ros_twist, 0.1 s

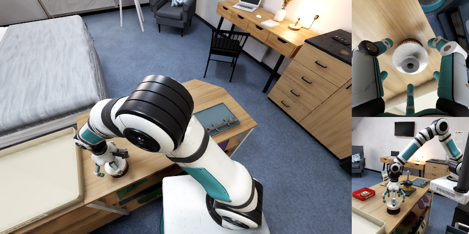R 295 464 102, 0 0 -100, -34 94 0, 124, tips 0 -70 147, 67 -22 147, 41 57 147, -41 56 147, -66 -22 147. Base. Head -5 54. Camera 13 182 821, 59 -6 -81, -9 -100 0

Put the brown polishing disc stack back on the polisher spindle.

twist: {linear: {x: -0.003, y: 0.000, z: -0.160}, angular: {x: 0.00, y: 0.00, z: 0.04}}
gripper: {position: 0.124}
thumb: {thumb_x: 0.000, thumb_y: 0.000, thumb_z: 0.000}
index: {index_x: 0.000, index_y: 0.000, index_z: 0.000}
middle: {middle_x: 0.000, middle_y: 0.000, middle_z: 0.000}
ring: {ring_x: 0.000, ring_y: 0.000, ring_z: 0.000}
little: {little_x: 0.000, little_y: 0.000, little_z: 0.000}
cmd_vel: {linear: {x: 0.000, y: 0.000}, angular: {z: 0.00}}
head: {pan: 0.00, tilt: 0.00}
